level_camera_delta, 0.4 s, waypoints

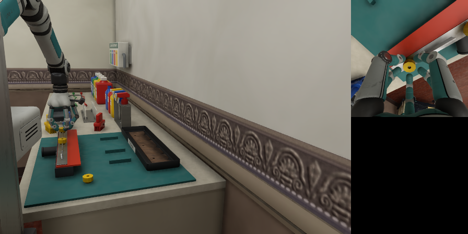R -477 328 1140, 0 100 -1, -92 0 -38, 42, tips 0 -28 147, 27 -9 146, 17 23 147, -17 24 147, -27 -9 147. Camera 411, 1 23 97, 100 -3 0

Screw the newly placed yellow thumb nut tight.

R500500500501402500499t500499500i501499500m500500500r500500500l500500500
